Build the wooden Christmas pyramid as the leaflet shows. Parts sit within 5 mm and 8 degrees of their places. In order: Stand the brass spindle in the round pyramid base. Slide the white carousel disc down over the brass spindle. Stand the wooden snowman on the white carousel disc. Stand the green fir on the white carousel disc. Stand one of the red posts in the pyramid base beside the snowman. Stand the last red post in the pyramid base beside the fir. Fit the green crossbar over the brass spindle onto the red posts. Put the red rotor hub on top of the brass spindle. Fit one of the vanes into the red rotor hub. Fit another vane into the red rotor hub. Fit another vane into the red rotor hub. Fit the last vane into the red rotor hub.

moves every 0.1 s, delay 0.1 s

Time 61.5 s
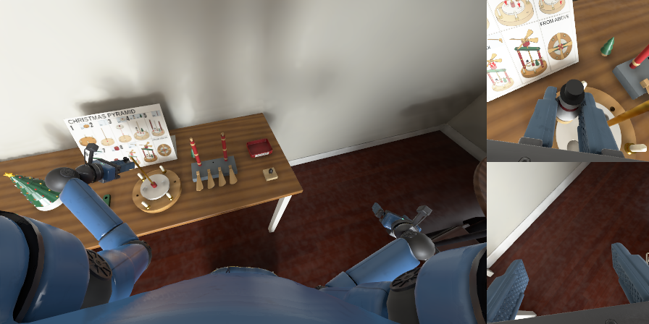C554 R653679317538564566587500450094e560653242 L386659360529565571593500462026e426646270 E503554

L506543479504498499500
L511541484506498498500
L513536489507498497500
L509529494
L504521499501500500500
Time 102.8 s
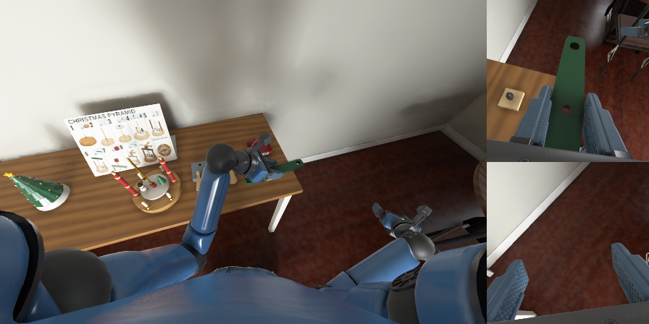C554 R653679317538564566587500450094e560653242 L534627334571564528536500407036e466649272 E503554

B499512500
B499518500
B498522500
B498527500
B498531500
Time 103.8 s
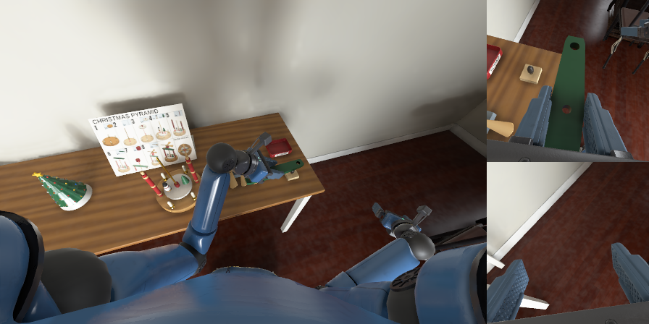C554 R653679317538565566587500450094e562653242 L534627334571564528536500407036e468649272 E503554

B496553500
B496556500
B496558500
B496559500
B496561501
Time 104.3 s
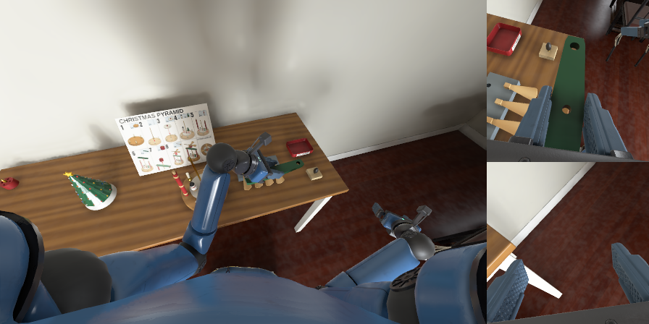C554 R653679317538564566587500450094e563653242 L534627334571564528536500407036e469649272 E503554

B496563501
B496564500
B496564500
B496564500
B496564500
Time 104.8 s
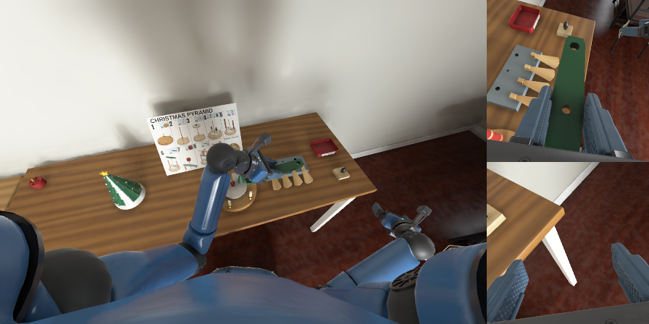C554 R653679317538564566587500450094e564653242 L534627334571564528536500407036e470649272 E503554

B496563500
B496562500
B496560500
B496558500
B496556500
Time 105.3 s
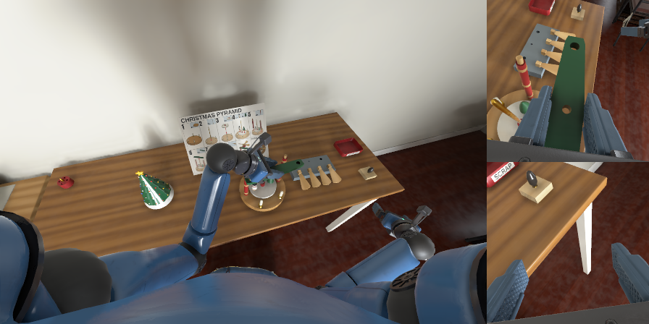C554 R653679317538564566587500450094e564653242 L534627334571564528536500407036e470649272 E503554

B496554500
B496551500
B497548500
B497544500
B497540501
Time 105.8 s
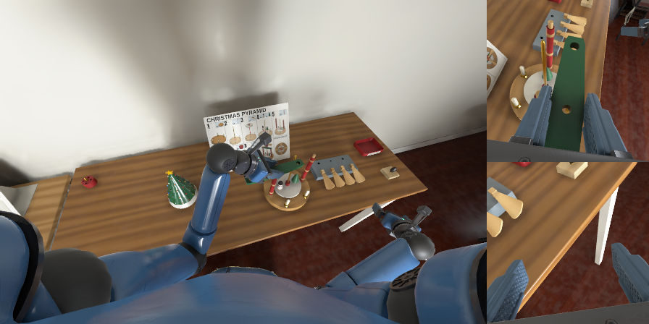C554 R653679317538564566587500450094e563653242 L534627334572564528536500407036e469649272 E503554

B498536501
B498532500
B498527499
B498523500
B499518500
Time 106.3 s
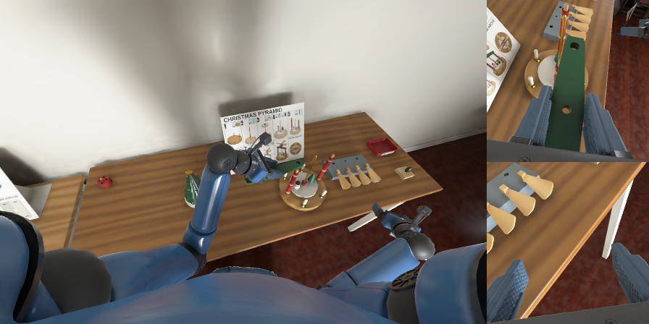C554 R653679317538564566587500450094e562653242 L534627334572564527536500407036e468649271 E503554

B499513500
B500508500
B500504500
hold
hold
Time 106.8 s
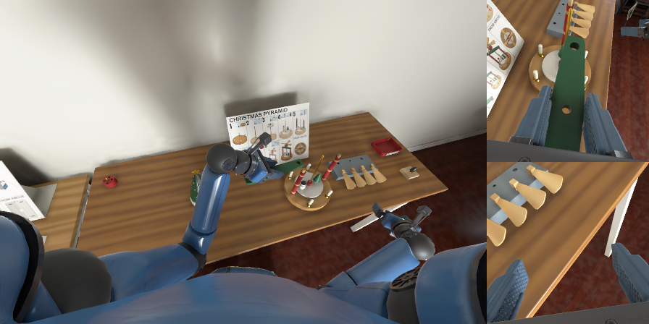C554 R653679317538564566587500450094e561653242 L534627334572564527536500407036e466649271 E503554

hold
hold
hold
L514497505
L531495512500500501500
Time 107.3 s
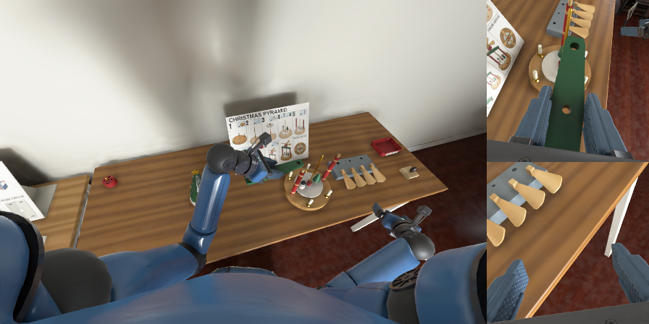C554 R653679317538564566587500450094e561653242 L535627334571564528536500407036e466649272 E503554

L542492517499497502500
L547490521499494501500
L549492523500493500500
L548496524501495499500
L548500524
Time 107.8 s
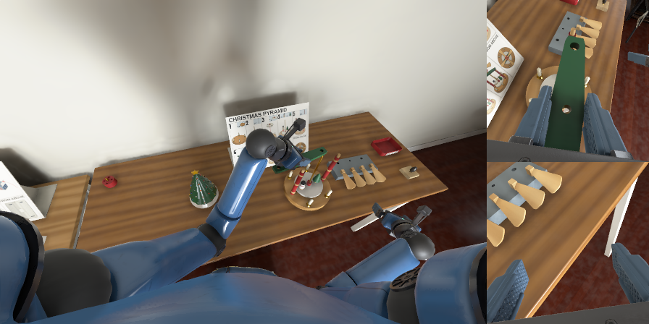C554 R653679317538565566587500450094e560653242 L559623345568566532543500410036e480641282 E503554

L546505523
L541509520501501498500
L533511517501502498500
L519513510
L506513504
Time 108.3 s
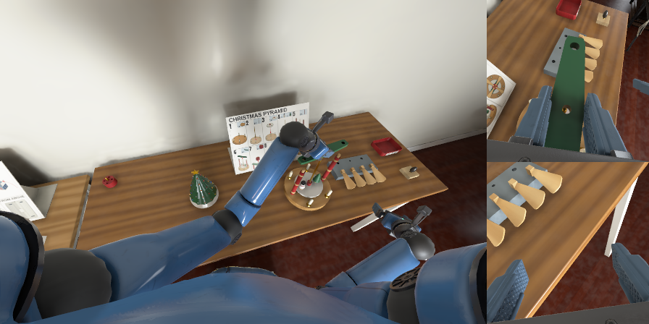C554 R653679317538565566587500450094e560653242 L581627356569564532542500409036e492632288 E503554

L500509500
hold
L499500500
hold
hold
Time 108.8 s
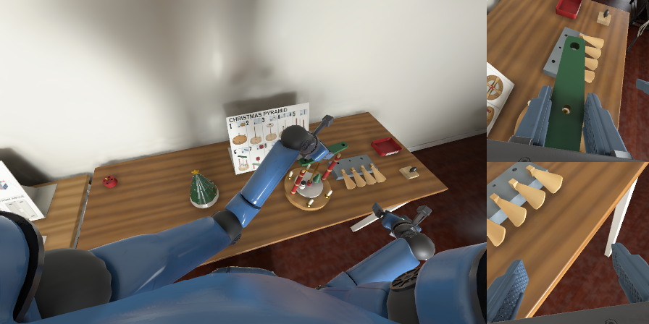C554 R653679317538564566587500450094e560653242 L582630356570564532542500409036e493633288 E503554

L500501500
L501502500
L501504500
L500504500
L499505500
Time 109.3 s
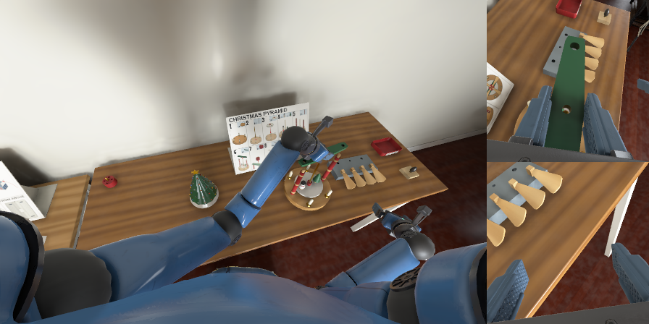C554 R653679317538564566587500450094e560653242 L583632357570564532542500409036e493633288 E503554

L500505500
L500504499
L500504499
hold
hold
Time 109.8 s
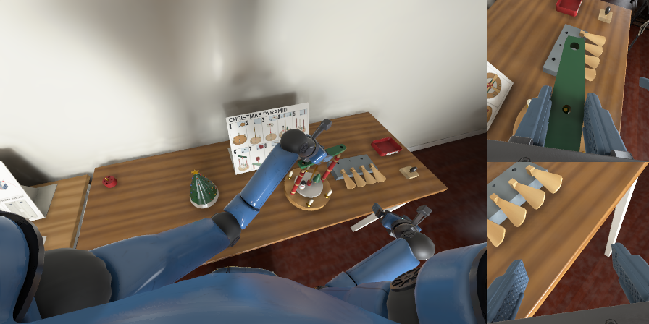C554 R653679317538564566587500450094e560653242 L582634356570564532542500409036e492634287 E503554

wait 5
L503507500
L507514501
L508517501
L507515501
L504509500
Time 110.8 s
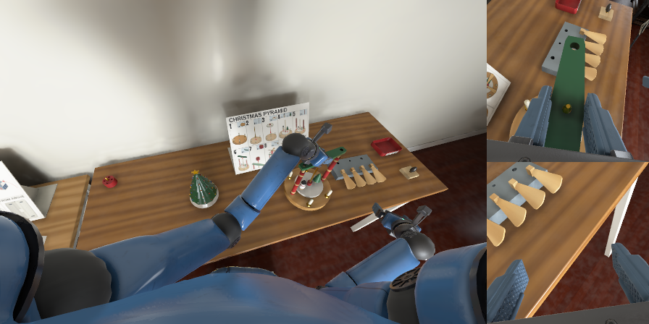C554 R653679317538564566587500450094e560653242 L585639357570564532542500409036e492634287 E503554

hold
L499499499500501500500
hold
L500499500
hold
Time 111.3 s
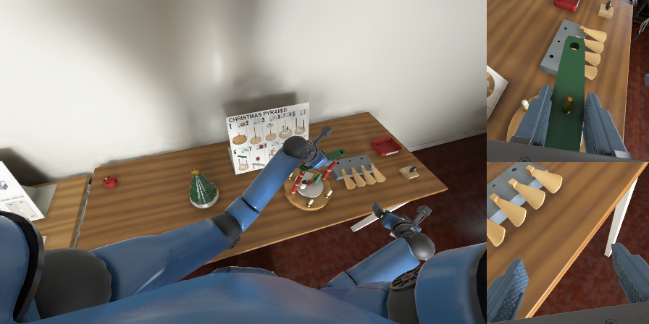C554 R653679317538564566587500450094e560653242 L586642357570564532541500409036e492634286 E503554

L501501500
L501503501500499500500
L500503501
L500504500
L500505500
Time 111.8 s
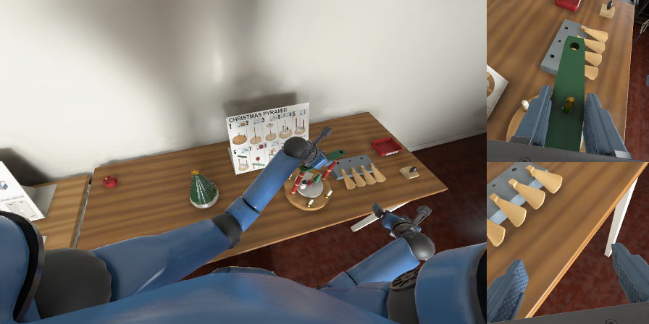C554 R653679317538564566587500450094e560653242 L586643357570564532542500409036e492634286 E503554

L500505499
L499505499
L499505500
L500504500
L500504500
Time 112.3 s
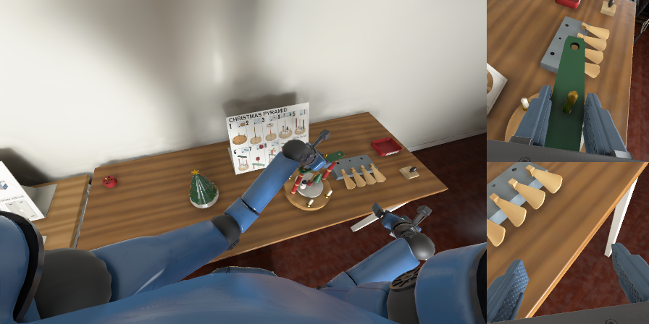C554 R653679317538564566587500450094e560653242 L586646357570564532542500409036e491635286 E503554

hold
hold
hold
L500500499500500500512
hold
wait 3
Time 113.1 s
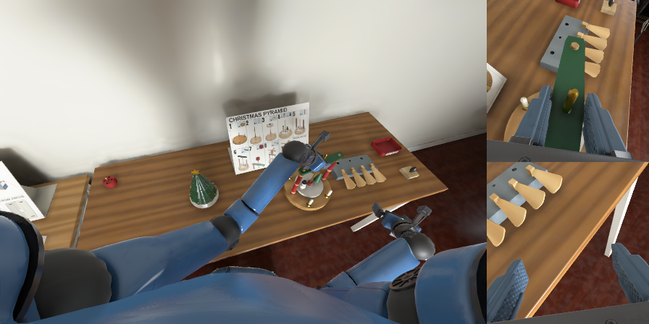C554 R653679317538564566587500450094e560653242 L586647357570564532542500409039e491635285 E503554

hold
hold
hold
L491491496
L482483492
L479482491
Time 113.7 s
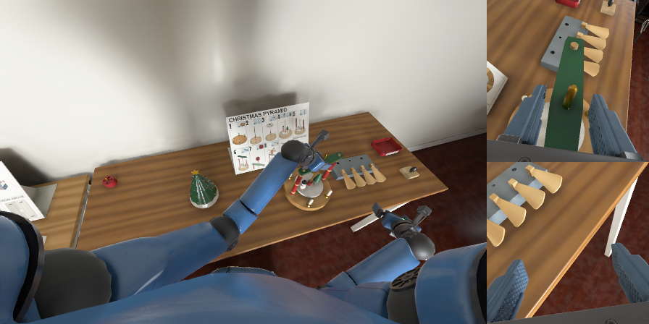C554 R653679317538565566587500450094e560653242 L585645356570564532542500409048e490636285 E503554

L479485493
L474490498500498500500
L466494503500495500500
L456496506500493500500
L449496507500493500503
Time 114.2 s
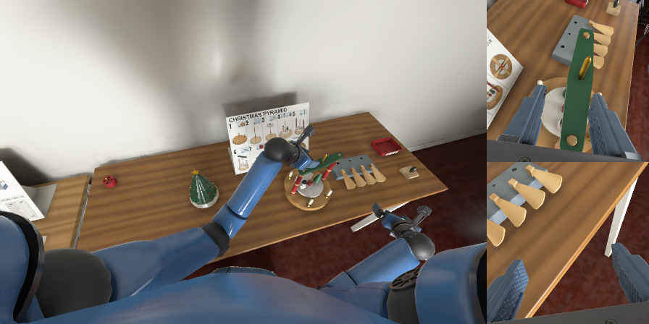C554 R653679317538564566587500450094e560653242 L568638355568564536546500411048e483640282 E503554

L445497508500492500500
L445497508500491500505
L445498507500491500500
L446498508500491500500
L446498508500491501500
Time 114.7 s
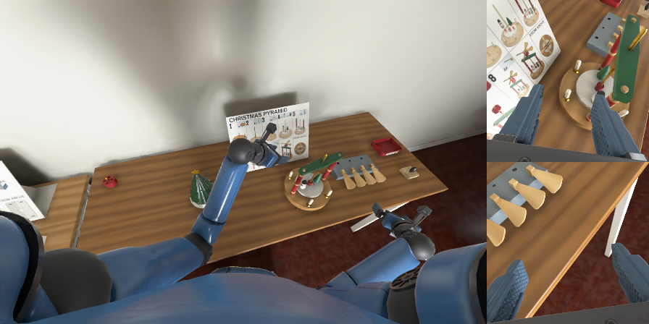C554 R653679317538564566587500450094e560653242 L538637359562564546560500420053e470646277 E503554

L445499507500491501505
L445500507500490500500
L445501507500490500500
L444501507500490501500
L444502507499490501504
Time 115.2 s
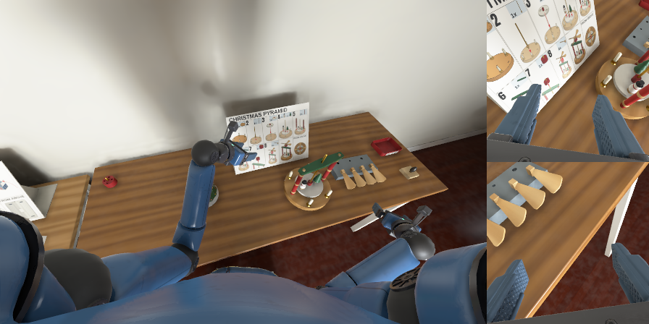C554 R653679317538564566587500450094e560653242 L507636362552564556573500432058e460650271 E503554

L445503506499489500500
L445503506500489500503
L445505505500489501500
L445505504500488501500
L445506504499488501500
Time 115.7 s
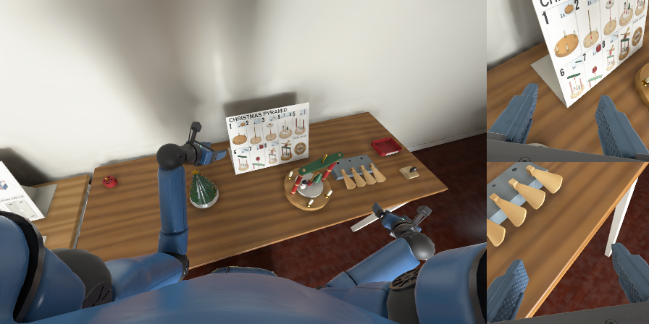C554 R653679317538564566587500450094e560653242 L477638365540564565585500448065e453651266 E503554

L444508503499488501505
L445510503500488500500
L445510502500488500500
L445511501499488501500
L445513501499488501505
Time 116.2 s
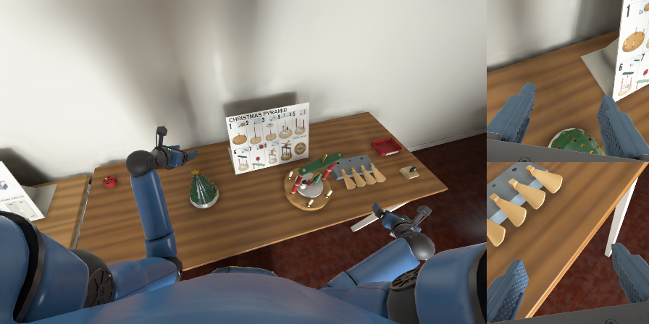C554 R653679317538564566587500450094e560653242 L446643367524565572595500468070e449652262 E503554

L446514501500487500500
L446515500500487500500
L447517499499488501500
L447518498499488501500
L447519498500488501500
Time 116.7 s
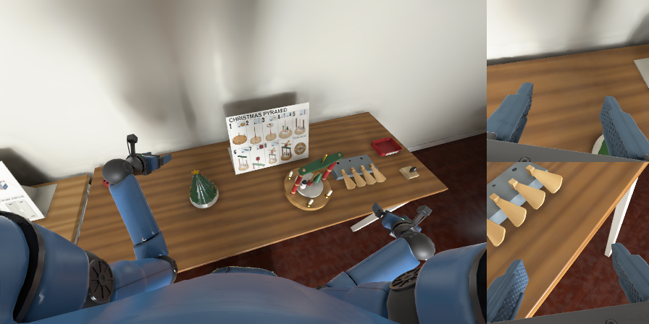C554 R653679317538564566587500450094e560653242 L416652367507566575600500491075e445652261 E503554

L447519498500487500500
L448520497500487500500
L449521497500488501500
L449522496500489501500
L450523496501489500500
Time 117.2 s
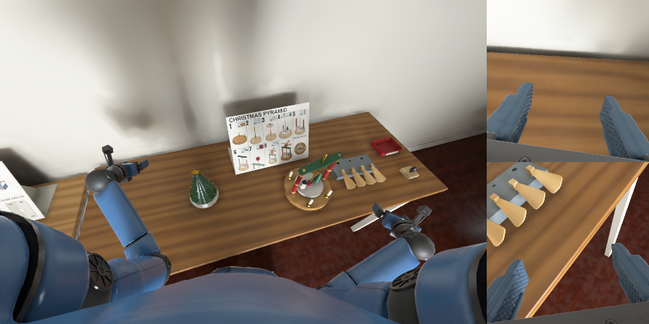C554 R653679317538564566587500450094e560653242 L387663365490566574599500514075e441651262 E503554

L450523496501488500500
L450524496500488501500
L451524496500489501500
L451525496501490501500
L452526496501490501500
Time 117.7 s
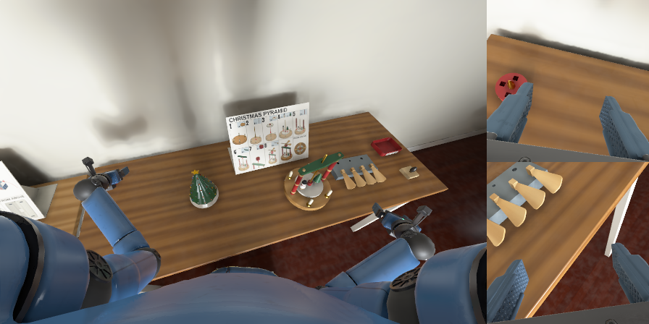C554 R653679317538564566587500450094e560653242 L359677362474565571594500534075e433649266 E503554

L454525496501490500500
L463520498501492500500
L475515499500495501500
L488508500
L497502500
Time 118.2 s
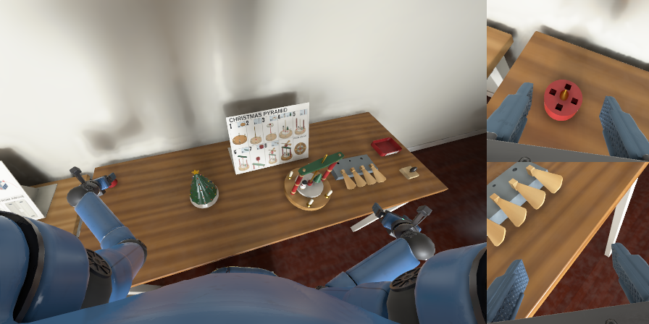C554 R653679317538564566587500450094e561653242 L340688361465564568589500546075e423645271 E503554

hold
hold
hold
L500500501
L499506504
L497516508500499500500
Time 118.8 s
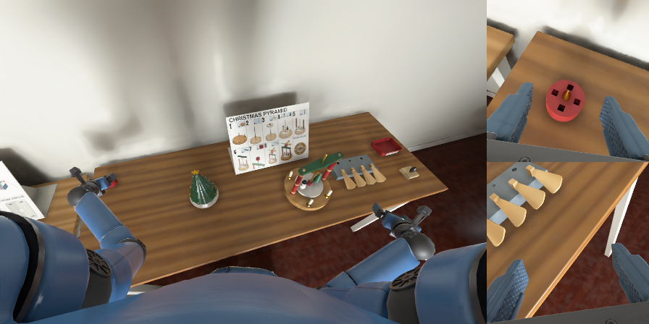C554 R653679317538564566587500450094e560653242 L339688361464564568589500546075e422645271 E503554

L495523510
L494525510
L495520509
L496515507
L498509504
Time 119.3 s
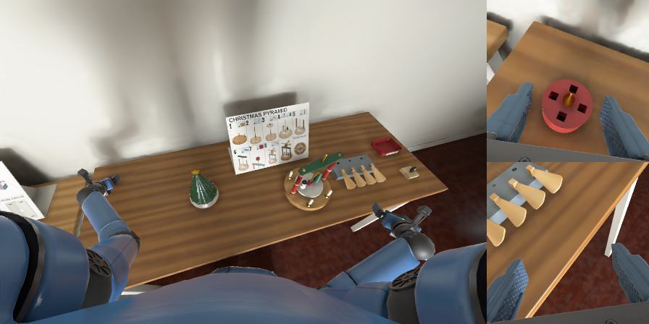C554 R653679317538564566587500450094e560653242 L337699366464564568588500547075e417641277 E503554

L500503501
hold
hold
L500500500500500500460
L500500500500500500460
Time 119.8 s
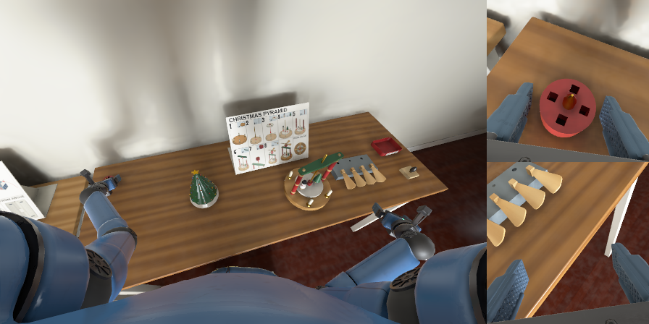C554 R653679317538564566587500450094e560653242 L336702367464564568588500547075e416639278 E503554

L499499500500500500460
hold
L500500500500500500460
L500500500500500500460
L500500500500500500490
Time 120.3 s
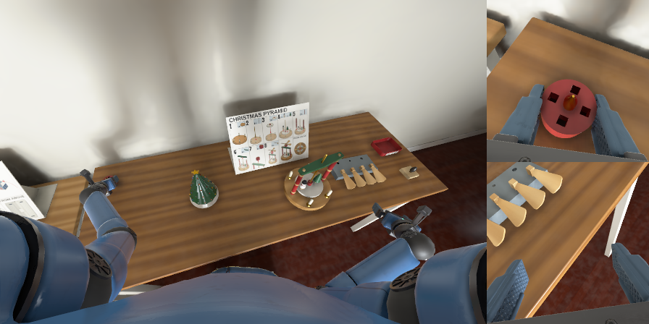C554 R653679317538564566587500450094e560653242 L336702367464564567588500547053e416639278 E503554

L500500500500500500490
L500500500500500500490
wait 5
L501493500
L504486501500501500500
L513483503500505500500
L523482505500508499500
L533481508499511499500
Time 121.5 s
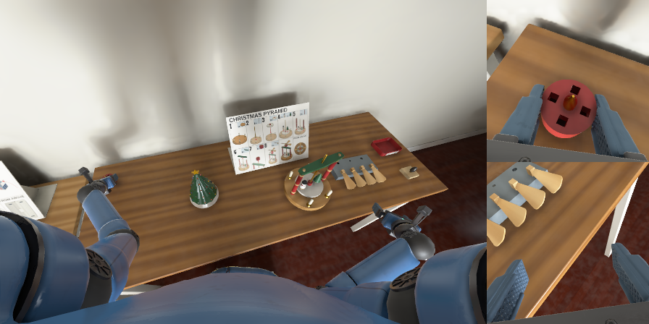C554 R653679317538564566587500450094e560653242 L338698367465564568589500546053e418641277 E503554

L541481510499514500500
L545484510501514500500
L546487510502513500500
L545489509501511500500
L542491508501510500500
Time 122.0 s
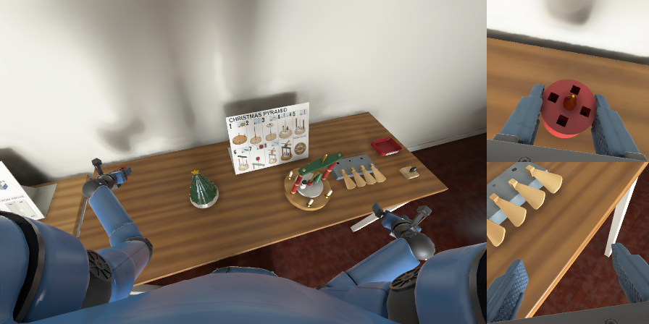C554 R653679317538564566587500450094e560653242 L361688372483565574597500523053e427646272 E503554

L534493507501507500500
L524494505500504500500
L512496502
hold
hold
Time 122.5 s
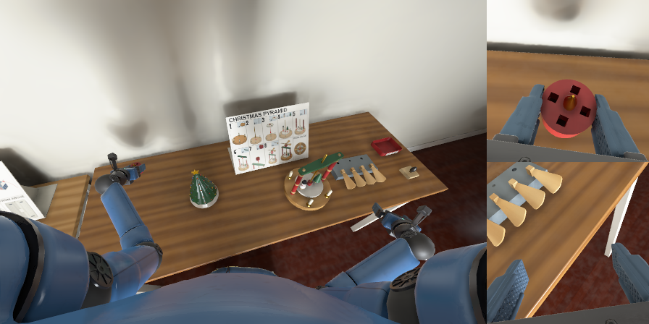C554 R653679317538564566587500450094e560653242 L377684376491564576599500512053e433648270 E503554

L499500500
hold
hold
B500499500
B498496502
B496492504
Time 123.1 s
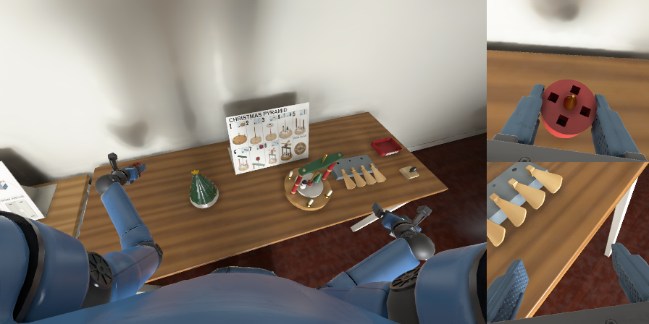C554 R653679317538564566587500450094e560653242 L377684376491564576599500512053e434648270 E503554

B494488507
B492484509
B490480511
B489477513
B487473515
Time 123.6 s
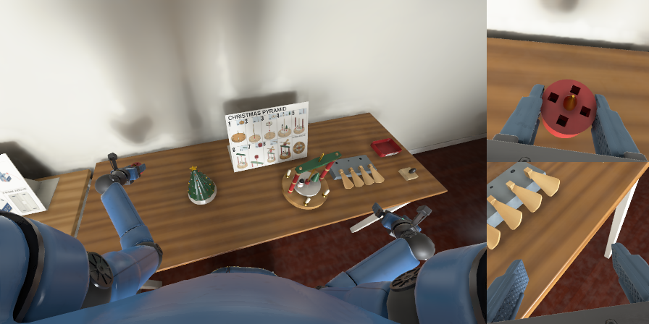C554 R653679317538564566587500450094e561653242 L377684376491564576599500512053e434648270 E503554

B485470516
B484467518
B483464520
B481461522
B480459523
